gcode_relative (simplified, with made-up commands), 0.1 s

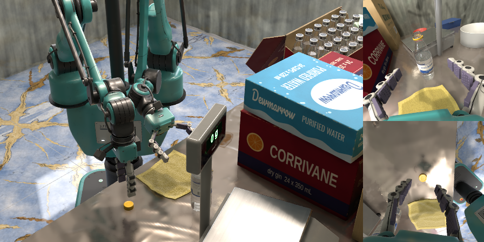R 600 62 91, 0 0 -100, -91 -42 0, 65. L 537 237 155, 77 54 -34, 58 -82 0, 116. Camera 1856 182 1137, -83 3 -55, 4 100 0

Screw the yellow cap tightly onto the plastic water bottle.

T1 G91 G1 X0.0 Y0.3 Z-4.3
T2 G91 G1 X0.0 Y0.0 Z-4.3
